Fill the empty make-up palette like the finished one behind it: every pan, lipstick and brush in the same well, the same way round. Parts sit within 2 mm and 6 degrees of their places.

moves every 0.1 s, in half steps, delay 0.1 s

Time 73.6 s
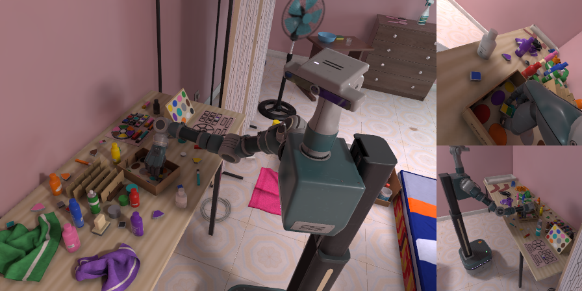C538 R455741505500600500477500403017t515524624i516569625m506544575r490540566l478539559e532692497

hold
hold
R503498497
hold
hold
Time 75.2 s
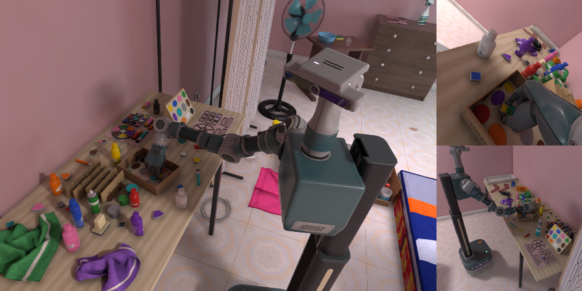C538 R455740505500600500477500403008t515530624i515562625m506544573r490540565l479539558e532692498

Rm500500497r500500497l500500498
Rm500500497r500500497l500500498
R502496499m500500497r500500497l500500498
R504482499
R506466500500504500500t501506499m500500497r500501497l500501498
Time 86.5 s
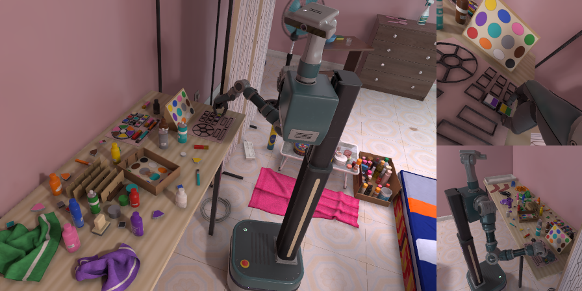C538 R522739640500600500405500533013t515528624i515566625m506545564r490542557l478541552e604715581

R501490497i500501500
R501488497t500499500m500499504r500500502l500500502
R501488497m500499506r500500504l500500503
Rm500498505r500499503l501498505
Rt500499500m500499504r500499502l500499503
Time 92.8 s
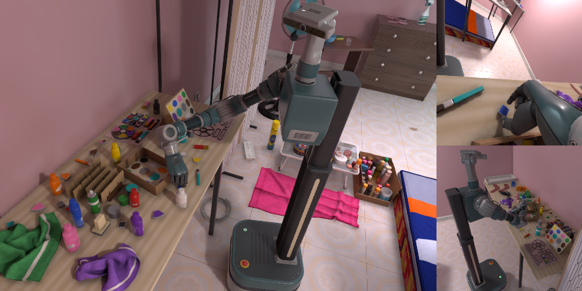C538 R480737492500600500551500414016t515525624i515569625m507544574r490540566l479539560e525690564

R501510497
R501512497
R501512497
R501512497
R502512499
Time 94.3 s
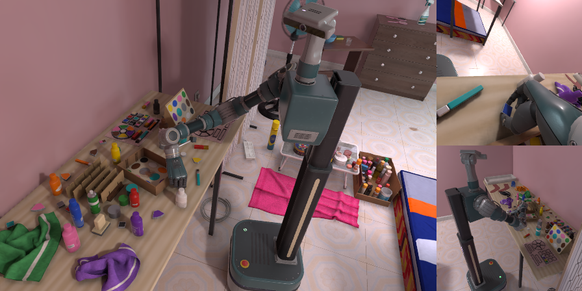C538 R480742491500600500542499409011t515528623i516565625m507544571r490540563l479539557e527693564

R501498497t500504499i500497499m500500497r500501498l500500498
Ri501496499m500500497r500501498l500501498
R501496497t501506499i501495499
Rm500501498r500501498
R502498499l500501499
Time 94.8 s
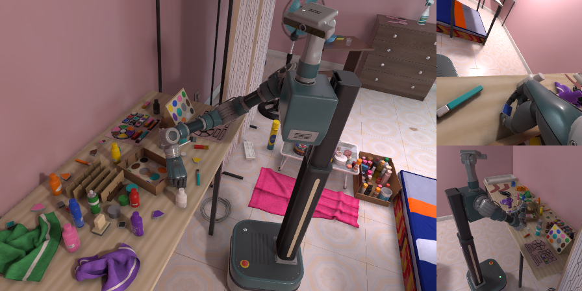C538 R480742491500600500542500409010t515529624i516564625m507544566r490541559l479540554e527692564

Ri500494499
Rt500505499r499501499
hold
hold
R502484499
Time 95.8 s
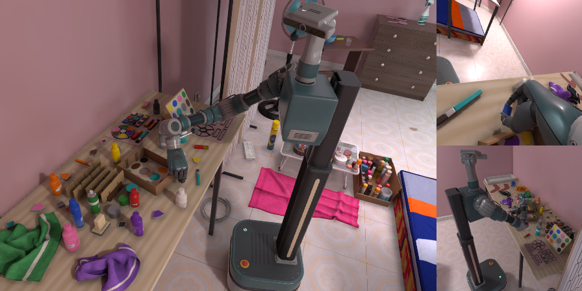C538 R480731496500600500538500408010t515529624i515564625m507545565r490542558l478541553e527691569

R516452592500528500500
R517470602499530498500
R515484609499532498500
R517490608502532499500
R517494608502530499500
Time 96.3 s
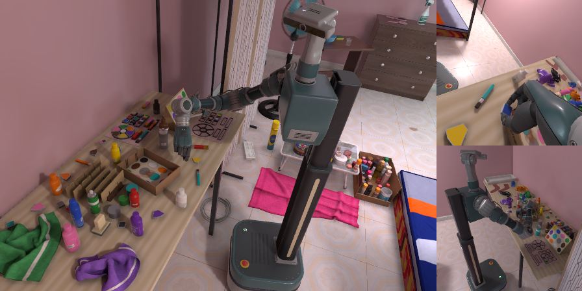C538 R484722521500600500513500401010t515529624i515564625m507545565r490542558l478541553e537691591

R517494608500528500500
R516494611499526498500
R516492611500526500500t500506499i501493498
R516492611502524499500
R517492608502520499500
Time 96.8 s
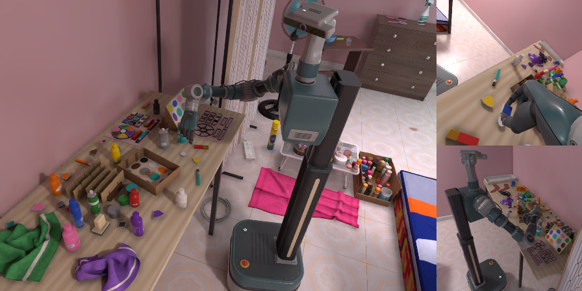C538 R488720549500600500489500401010t515529624i515564625m507545565r490542558l478541553e555687611

R517494608500518500500
R516494611500516500500
R516498613500514500500
R517502608502512499500
R516516606502512499500
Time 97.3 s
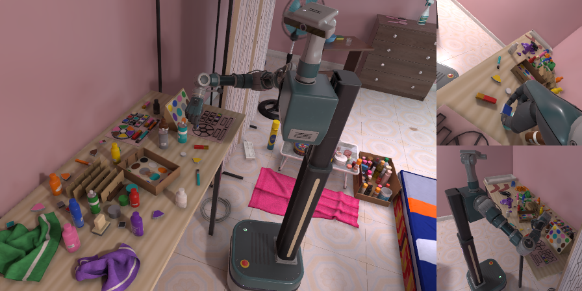C538 R492719578500600500475499403010t515529624i515564625m507545565r490542558l478541553e571677624

R516528606502510499500
R516534606500506500500
R518534604500506500500
R516532598
R516530592502504499500
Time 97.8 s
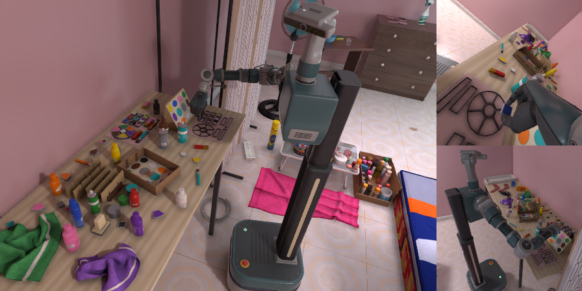C538 R496726605500600500468500405010t515529624i515564625m507545565r490542558l478541553e580671629

R512526580e499494503
R513524570502502499500
R509524552
R508524535
R506522517
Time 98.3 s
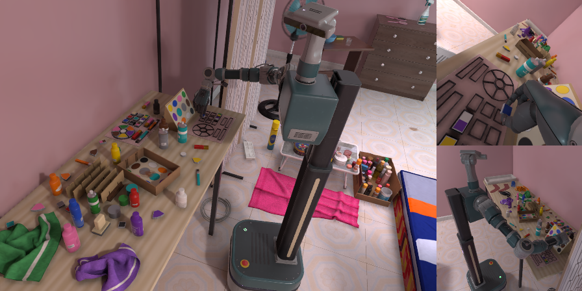C538 R498733623500600500466500406010t515529624i515564625m507545565r490542558l478541553e581670630

R502518506
R502510499
R501504497
hold
hold
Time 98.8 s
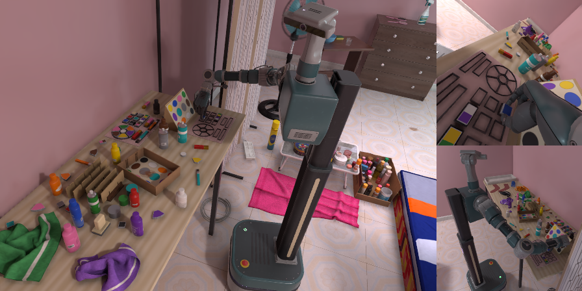C538 R498737625500600500466500406010t515529624i515564625m507545565r490542558l478541553e580672629

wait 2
R499500496500498500500
R497504497
R499506496
R501506497
R503506497
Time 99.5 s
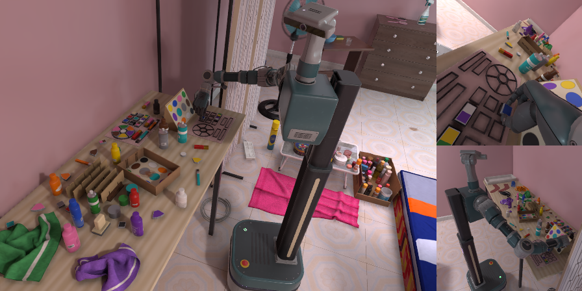C538 R498738625500600500467500406010t515529624i515564625m507545565r490542558l478541553e579673628

R501506497
R502504499
R502502499
R504502499
R503504497
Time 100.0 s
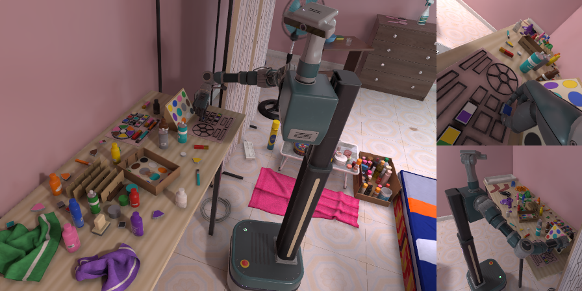C538 R498739625500600500467500406010t515529624i515564625m507545565r490542558l478541553e578674628

R501504497
R502498499
hold
hold
hold
hold
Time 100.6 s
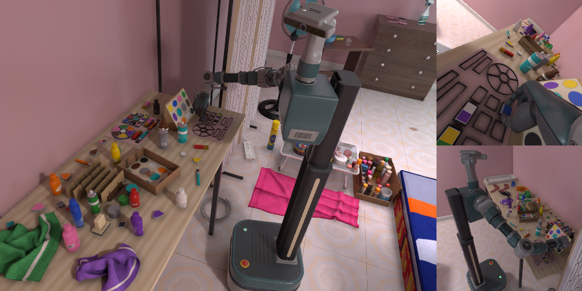C538 R498739625500600500467500406011t515529624i515564625m507545565r490542558l478541553e578674628

Rt500508498i501495499
R501498497t500504499i500497499
Rt501500500i500499500
Rt500499500i500501500
Rt500498500i500501500
Rt500498500i500502500
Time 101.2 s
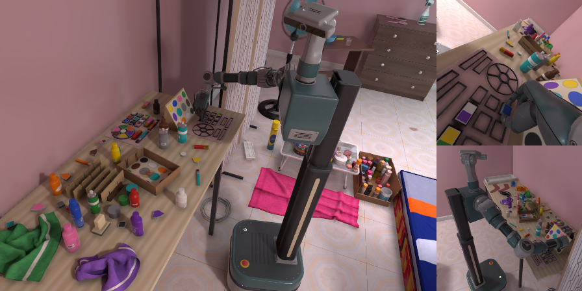C538 R498739625500600500467500406012t515528624i515565625m507545565r490542558l478541553e578674628

Rt500498500i500502500
hold
Rt500498500i500501500m500499504r500499502l500499502
Ri500502500m500500506r501497503l500499504
Rm499500506r500499506
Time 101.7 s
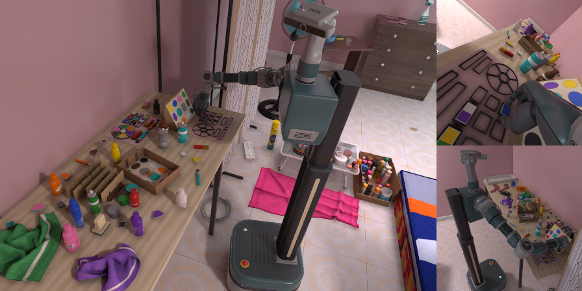C538 R498739625500600500467500406016t515525624i515567625m507544567r490541559l478541554e578674628

R501496497m500499503
Rm500500502l501500501
hold
R504496499m500500502r500500502l500500501
R504494499l500500501
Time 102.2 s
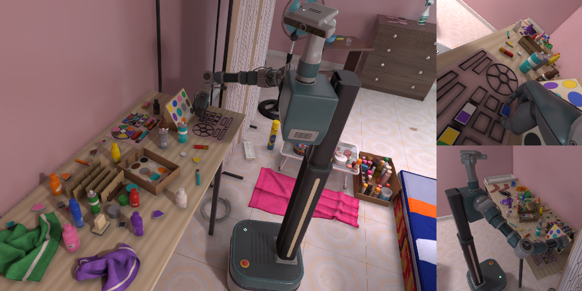C538 R498739625500600500467500406017t515524624i515569625m507544572r490540564l479540557e578674628

R501492497m500500502
R501490497l500499501
R501486497
R501486497
R501492497l501500501
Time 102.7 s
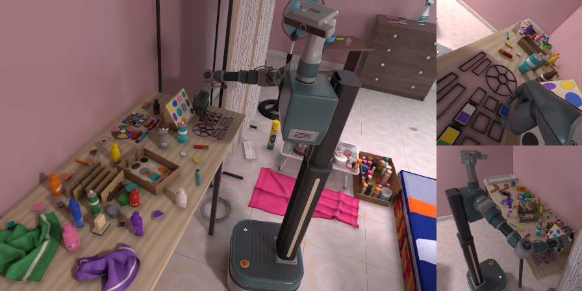C538 R498737625500600500467500406017t515524624i515569625m507543574r490540566l478539559e579673628

hold
hold
R501486497t501498500i500502500
R501470496
R489454491501506502500
R475448483501512502500t500499500
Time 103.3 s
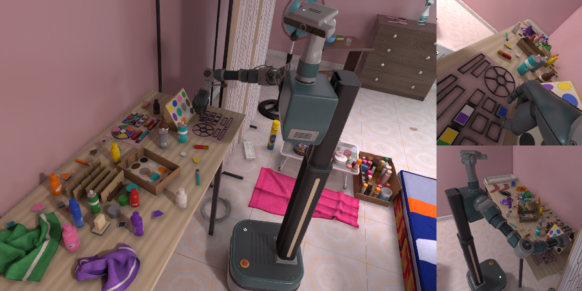C538 R498734625500600500467500406019t515523624i515571625m507544574r490540566l479540559e579671629

R458440474500520500500
R446434465500526500500
R436430460500530500500
R436428458500530500500
R436426460500530500500
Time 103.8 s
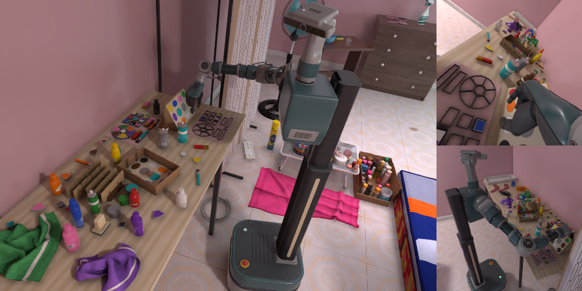C538 R486719619500600500451500413020t515522624i515571625m507544574r490540566l479540559e576669630

R437428462501530502500
R441436463501528502500
R447442467500526500500
R456450470498522501500
R465456476499518503500
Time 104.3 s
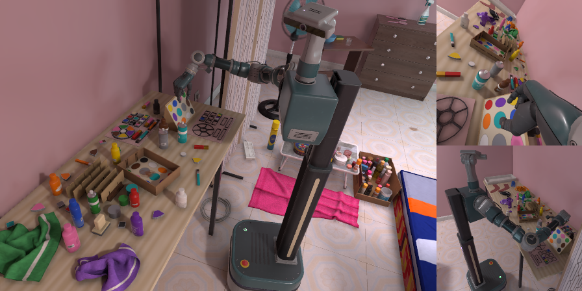C538 R471702610500600500430501428020t515522624i515571625m507544574r490540566l479540559e565668627

R472466480501514502500
R480474484502512499500
R488484489
hold
hold
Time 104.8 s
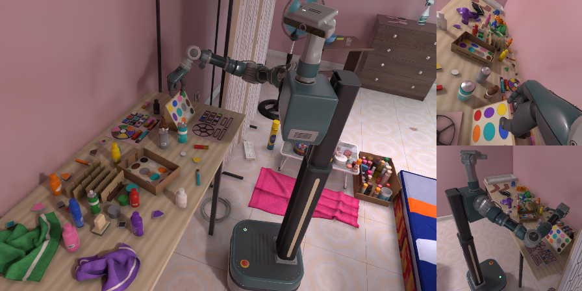C538 R463694605500600500422500437020t515522624i515571625m507544574r490540566l479540559e559668625

hold
B502501501
B506503505
B513506510
B520509516
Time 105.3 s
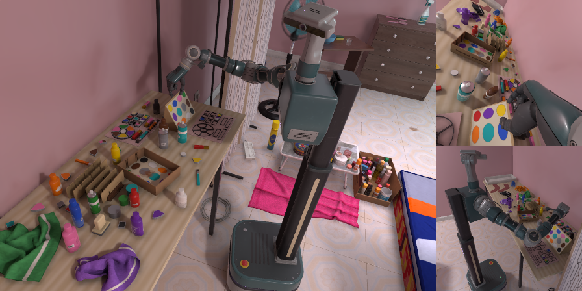C538 R463694605500600500422500437020t515522624i515571625m507544574r490540566l479540559e557668625

R499500496500500500500 B528513521
B534516526
B539519530
B543522533
B548524536
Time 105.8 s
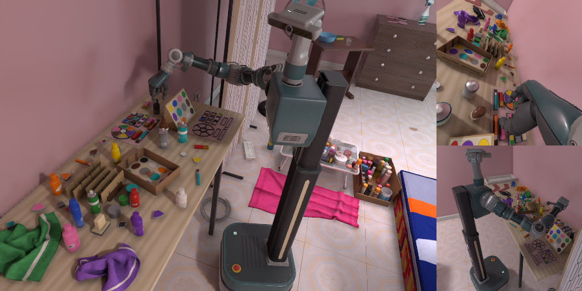C538 R441694588500600500428500431020t515522624i515571625m507544574r490540566l479540559e534668615

B551526539
B554527542
B556529544
B557529544
B556529544
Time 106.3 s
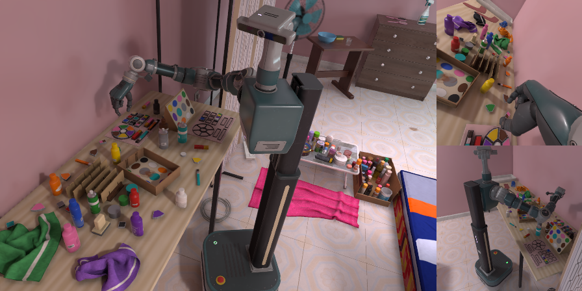C538 R405694552500600500438500422020t515522624i515571625m507544574r490540566l479540559e493668592

B555528543
B554527542
B552526540
B548524537
B544522534
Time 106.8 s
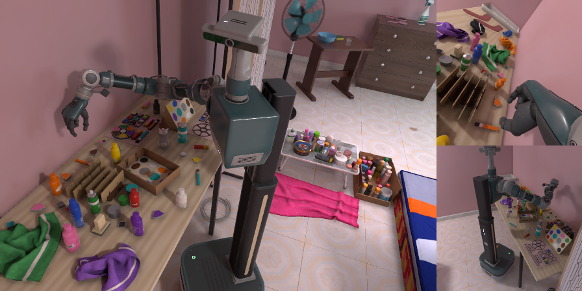C538 R372694509500600500451500413020t515522624i515571625m507544574r490540566l479540559e454668562

B539519530
B534516526
B527513521
B521510516
B514507511
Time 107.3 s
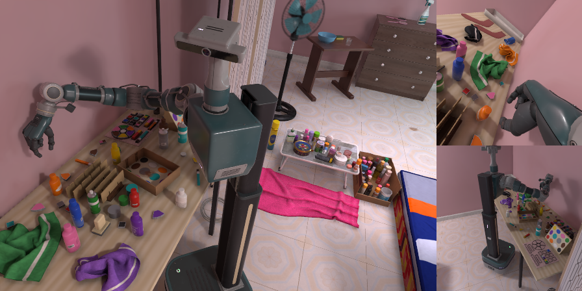C538 R354694477500600500460500408020t515522624i515571625m507544574r490540566l479540559e430667538

B507503505
hold
hold
hold
hold
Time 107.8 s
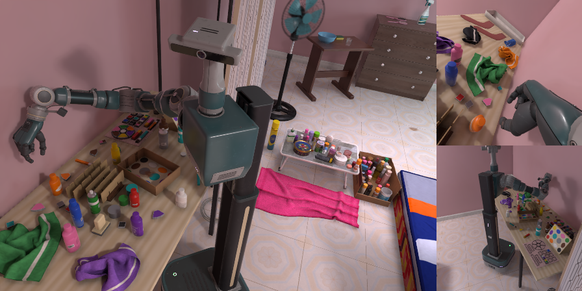C538 R351694471500600500462500408020t515522624i515571625m507544574r490540566l479540559e425667534

hold
hold
hold
hold
R509508489500504500500
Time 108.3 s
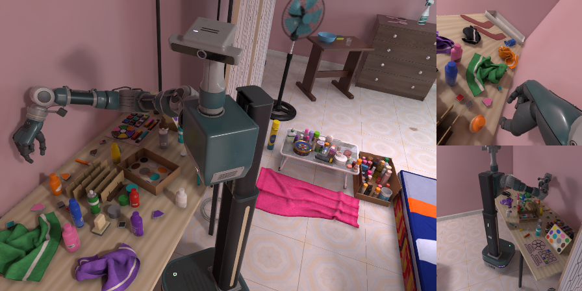C538 R351694471500600500462500408020t515522624i515571625m507544574r490540566l479540559e425668533

R514518479500510500500
R520532464500516500500
R520538453500522500500
R515552436500528500500
R501560426501530502500
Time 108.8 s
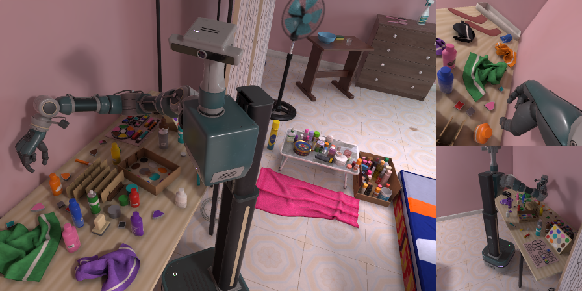C538 R354701463500600500450500413020t515522624i515571625m507544574r490540566l479540559e427671533

R482566422501530502500
R464564423500528500500
R451564428498526501500
R446564434501524502500
R444558441501520502500
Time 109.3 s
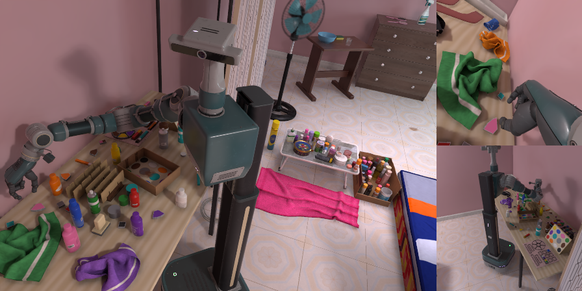C538 R346718444501600499430500429020t515522624i515571625m507544574r490540566l479540559e423680518

R444552447501516502500
R451546455501514502500
R458540463501512502500
R470536474501510502500
R480534484501506502500
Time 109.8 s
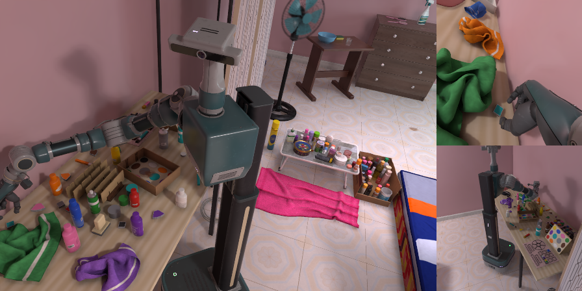C538 R333731432501600500421501438021t515522624i515571625m507544574r490540566l479540559e418683498

R491526491
R497518497501502502500
hold
R504502499
hold
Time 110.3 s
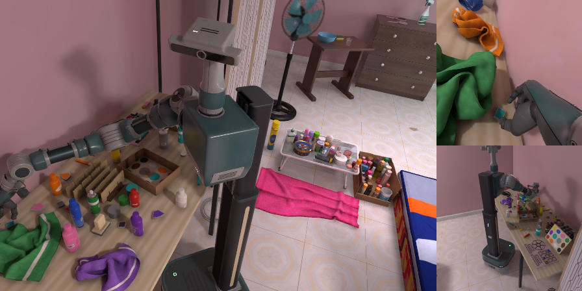C538 R330736431500600500420500440021t515522624i515571625m507544574r490540566l479540559e417684492

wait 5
R506498500
R509500501
R512502504498502501500
R514504504498504501500
R511506503
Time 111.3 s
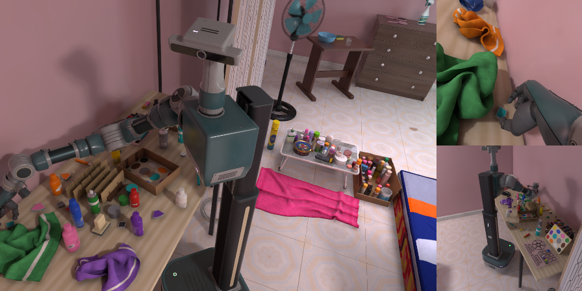C538 R332737431500600500419500441021t515522624i515571625m507544574r490540566l479540559e418685493

R506508500
R502510499
R502510499
R503510501
R504510501
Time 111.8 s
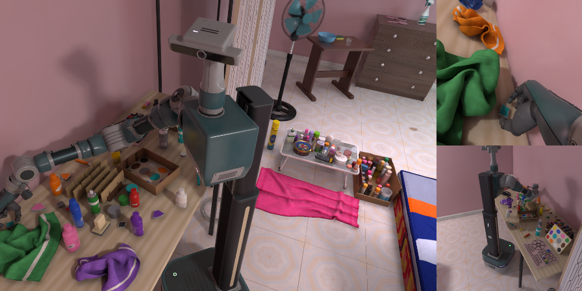C538 R333739431500600499419500442021t515522624i515571625m507544574r490540566l479540559e419686494

R504510499
R504510499
R502510499
R502512499
R504498499
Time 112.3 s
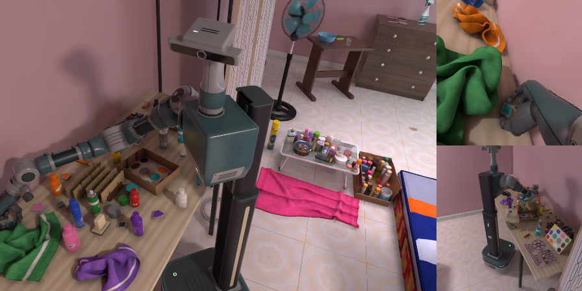C538 R333742431500600499419499442021t515522624i515571625m507544574r490540566l479540559e419687493

Rt499501500
R502498499
hold
Rt500501500
hold
Rt500504500i500497500
Rt500505500i500496500
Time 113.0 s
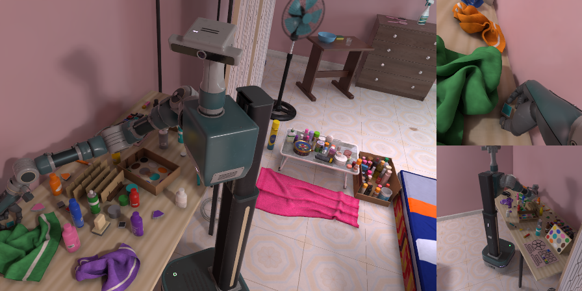C538 R333742431500600499419500442020t515522624i515571625m507544574r490540566l479540559e419687493

hold
R504496499t500504500i500496500
Rt500504500i500496500
Rt500504500
Rt500500499i499500500
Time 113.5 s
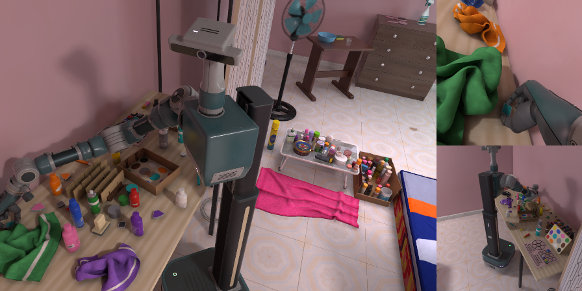C538 R333741431500600499419500442011t515528624i515566625m507544574r490540566l479540559e419687493

Rt500504499i500496499m500500499r500500499l500500499
Rt500506498i501493498m500500497r500500497l500500497
hold
Rt500506499m500500497r500500497l501500498
Rm500500497r500500497l501501498
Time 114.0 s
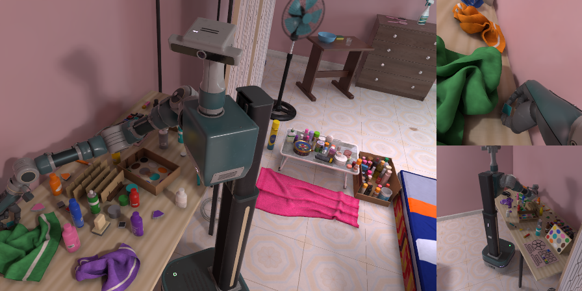C538 R333741431500600499419500442010t515529624i515564625m507544571r490540563l478540557e419687494

R502498499t501506499m500500497l501501498
Rm500500497r500500497l500500498
Rm500500497l500500498
hold
Rm500501498r500501498l500501498
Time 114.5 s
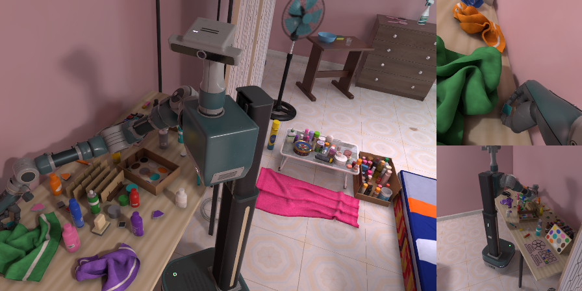C538 R333741431500600499419500442010t515529624i515564625m507544566r490540559l478540553e419687493

hold
hold
R504484499r500502499
R506468500500502500500
R515450499500510500500
R528440497502522499500
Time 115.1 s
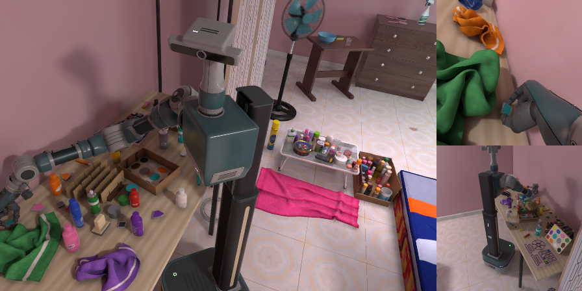C538 R333738431500600499418500443010t515529624i515564625m507545565r490543557l478541552e419686494

R548428492502536499500
R563422492500548500500
R573422492500556500500
R577428491500560500500
R575434490502558499500
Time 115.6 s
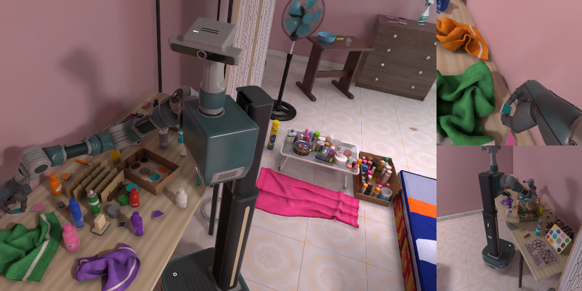C538 R347719430499600499403499477010t515529624i515564625m507545565r490543557l478541552e422688500

R568442490501554497500
R559448493501546497500
R551456494502538499500
R540466493502530499500
R532474494501522497500
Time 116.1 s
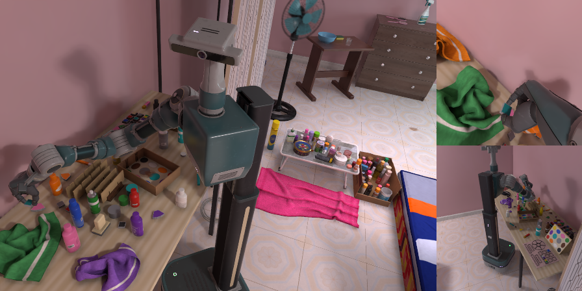C538 R361706428499600499402499518010t515529624i515564625m507545565r490543557l478541552e423691493

R520484496501512497500
hold
hold
R502500499500500500500
hold
B499501494
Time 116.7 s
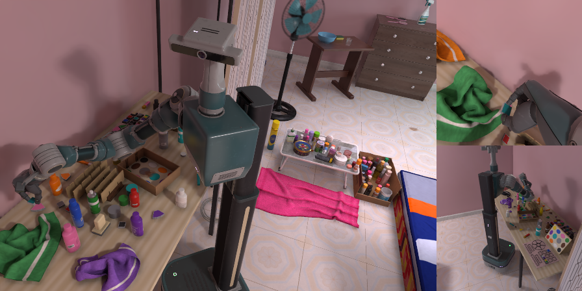C538 R364704428500600500403500526010t515529624i515564625m507545565r490543557l478541552e422691489

B498503484
B496506470
B494508458
B493510448
B492512439
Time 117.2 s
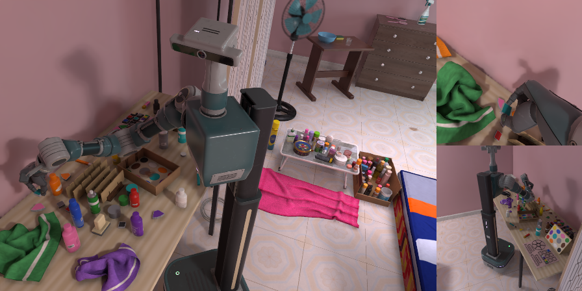C538 R365704440500600500406500535010t515529624i515564625m507545565r490543557l478541552e427691494

B491514431
B490515424
B490516420
B490516417
B490516417
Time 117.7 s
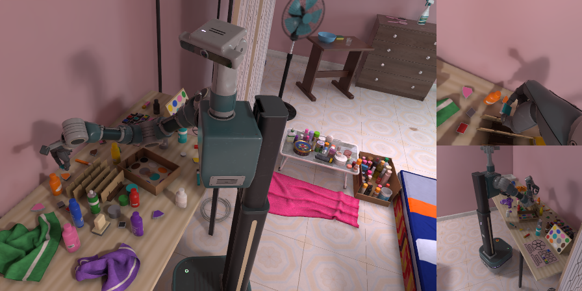C538 R374704475500600500418500557010t515529624i515564625m507545565r490543557l478541552e447691511

B490516418
B490516421
B491515426
B492513433
B493511441
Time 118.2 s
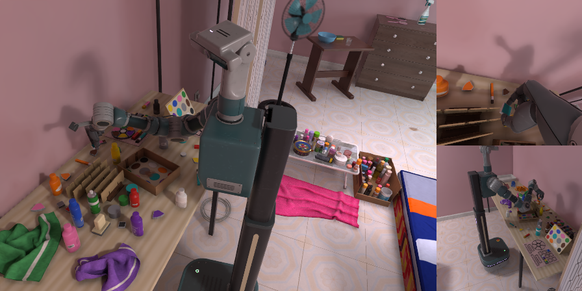C538 R394704508500600500437500578010t515529624i515564625m507545565r490543557l478541552e474691522

B493509451
B495507462
B496505474
B498503486
hold
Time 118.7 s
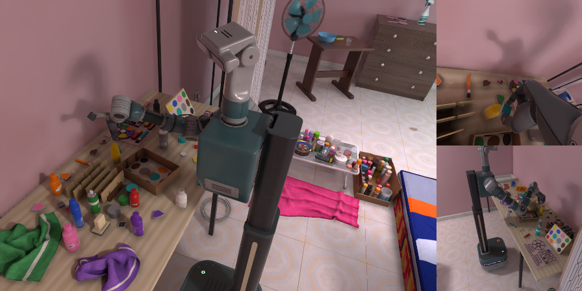C538 R407704522500600500449500586010t515529624i515564625m507545565r490543557l478541552e490691526

hold
hold
hold
R504498499
R515498506500502500500
